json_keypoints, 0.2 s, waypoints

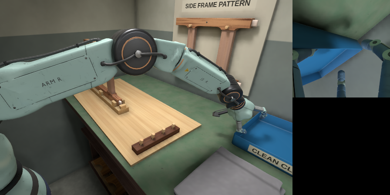R 737 -366 70, 67 -24 -71, 74 10 66, 88, tips 0 -52 147, 45 26 147, -45 26 146. Base. Camera 24 -461 467, 64 62 -45, 69 -72 -1
{"arm": {"points": [656.8, -337.8, 155.1, 697.0, -372.0, 34.6, 776.7, -360.9, 106.1], "thumb": [0.0, -51.9, 146.8], "index": [45.0, 25.7, 146.6], "middle": [-44.8, 26.2, 146.3]}, "base": [0.0, 0.0, 0.000]}

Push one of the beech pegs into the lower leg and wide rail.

{"arm": {"points": [658.0, -321.8, 155.2, 697.6, -356.0, 34.3, 778.0, -345.0, 106.3], "thumb": [0.0, -52.0, 146.8], "index": [45.2, 26.1, 146.5], "middle": [-45.0, 26.4, 146.4]}, "base": [0.0, 0.2, 0.001]}
